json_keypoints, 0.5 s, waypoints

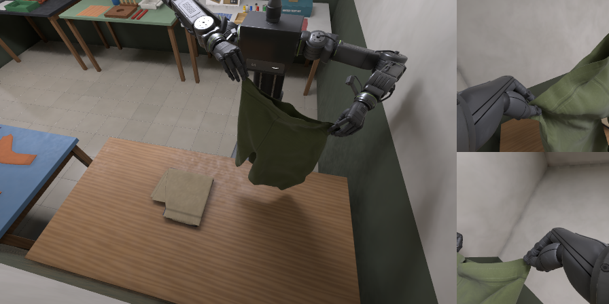R 564 11 675, 36 63 -69, 60 40 69, 0, tips 12 38 104, 20 37 104, 4 44 107, -11 38 102, -23 40 92. L 546 315 507, 29 -52 -80, -94 0 -34, 0, tips 13 -33 106, 20 -42 106, 2 -40 106, -11 -38 102, -23 -40 92. Base. Camera 1081 147 1045, -53 -21 -82, -31 95 -4
{"right": {"points": [521.6, -64.7, 757.7, 558.3, 7.2, 668.3, 570.4, 15.3, 682.1], "thumb": [11.8, 37.5, 104.0], "index": [19.6, 36.9, 103.7], "middle": [4.1, 43.9, 107.4], "ring": [-10.6, 38.5, 101.9], "little": [-22.6, 40.1, 92.2]}, "left": {"points": [511.3, 378.0, 602.6, 537.1, 315.2, 503.1, 555.8, 315.3, 509.9], "thumb": [12.5, -32.8, 105.7], "index": [19.7, -42.4, 105.7], "middle": [1.6, -40.2, 105.9], "ring": [-10.6, -38.4, 102.4], "little": [-22.8, -39.9, 91.7]}, "base": [0.0, 0.0, 0.000]}

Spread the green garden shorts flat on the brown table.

{"right": {"points": [521.2, -87.5, 728.4, 557.5, -19.6, 635.7, 571.7, -13.1, 648.2], "thumb": [14.8, 56.7, 94.9], "index": [15.8, 29.0, 99.8], "middle": [4.1, 34.2, 102.4], "ring": [-10.6, 38.3, 101.8]}, "left": {"points": [483.7, 354.5, 665.2, 530.2, 320.2, 559.5, 547.8, 320.5, 569.1], "thumb": [15.5, -59.3, 94.2], "index": [15.7, -27.5, 99.6], "middle": [3.8, -33.4, 102.2], "ring": [-10.5, -38.3, 102.4], "little": [-22.7, -39.9, 91.7]}, "base": [0.3, 0.4, 0.001]}
